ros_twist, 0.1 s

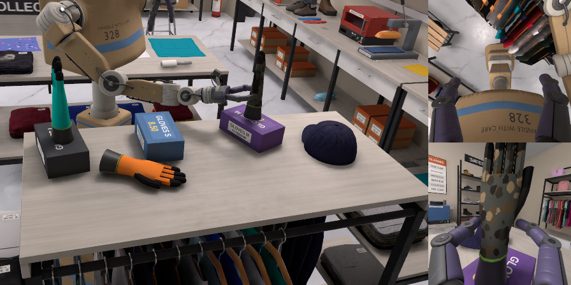R 732 -131 165, 95 18 26, 17 -98 4, 58, tips 0 -40 146, 0 35 146. L 285 -6 277, 0 0 -100, 0 -100 0, 126, tips 0 75 146, 0 -74 147. Camera 1145 -1428 747, -33 80 -50, 89 44 10

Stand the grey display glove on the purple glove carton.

right_twist: {linear: {x: -0.009, y: 0.001, z: 0.002}, angular: {x: 0.00, y: 0.00, z: 0.00}}
right_gripper: {position: 0.081}
right_thumb: {thumb_x: 0.000, thumb_y: -0.123, thumb_z: -0.001}
right_index: {index_x: 0.000, index_y: 0.154, index_z: 0.000}
left_twist: {linear: {x: 0.004, y: 0.000, z: 0.000}, angular: {x: 0.00, y: 0.00, z: 0.00}}
left_gripper: {position: 0.126}
left_thumb: {thumb_x: 0.000, thumb_y: 0.000, thumb_z: 0.000}
left_index: {index_x: 0.000, index_y: 0.000, index_z: 0.000}
